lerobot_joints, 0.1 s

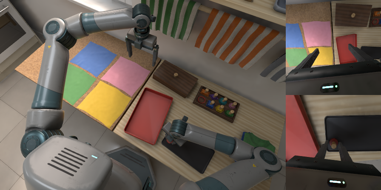R joints 75 47 -99 140 -112 86 -64, 379 -194 796, 0 0 -100, -35 -94 0, 44. L joints 107 26 -90 88 105 -98 63, 633 118 1095, 0 0 -100, 0 -100 0, 128. Torso joints 667. Base. Camera 151 -128 1779, 39 19 -90, 44 -90 -1
{"right_j1.pos": 75.1, "right_j2.pos": 46.7, "right_j3.pos": -99.2, "right_j4.pos": 140.3, "right_j5.pos": -112.2, "right_j6.pos": 85.5, "right_j7.pos": -64.2, "right_grip.pos": 34, "left_j1.pos": 107.2, "left_j2.pos": 26.3, "left_j3.pos": -89.8, "left_j4.pos": 88.5, "left_j5.pos": 105.1, "left_j6.pos": -98.1, "left_j7.pos": 63.3, "left_grip.pos": 100, "t1.pos": 667.2, "forward.pos": 0.0, "left.pos": 0.0, "turn_left.pos": 0.0}

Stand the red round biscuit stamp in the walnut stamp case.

{"right_j1.pos": 75.1, "right_j2.pos": 46.9, "right_j3.pos": -99.2, "right_j4.pos": 140.2, "right_j5.pos": -112.3, "right_j6.pos": 85.4, "right_j7.pos": -64.5, "right_grip.pos": 30, "left_j1.pos": 107.2, "left_j2.pos": 26.3, "left_j3.pos": -89.8, "left_j4.pos": 88.5, "left_j5.pos": 105.1, "left_j6.pos": -98.2, "left_j7.pos": 63.3, "left_grip.pos": 100, "t1.pos": 667.2, "forward.pos": -0.1, "left.pos": 0.1, "turn_left.pos": 0.0}
